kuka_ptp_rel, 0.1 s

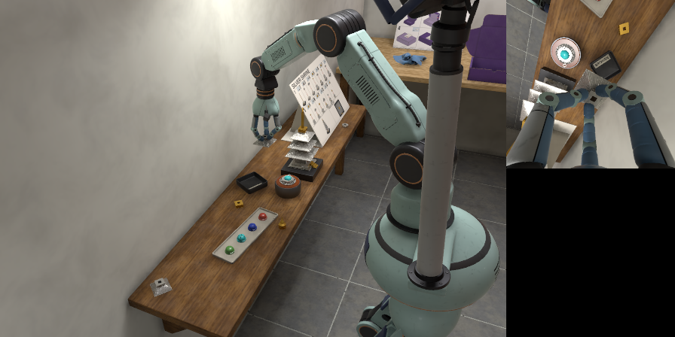R joints 25 37 83 4 55 -24, 522 -241 216, 2 1 -100, 100 -6 2, 18, tips 0 -12 144, 17 7 146, -18 7 146. Torso joints 309. Base. Camera -67 991 961, 39 -74 -54, -90 -44 -5

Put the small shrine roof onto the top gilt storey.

PTP_REL {A1 1.96, A2 0.11, A3 -2.25, A4 0.27, A5 2.44, A6 -2.49}
GRIP(2.9)
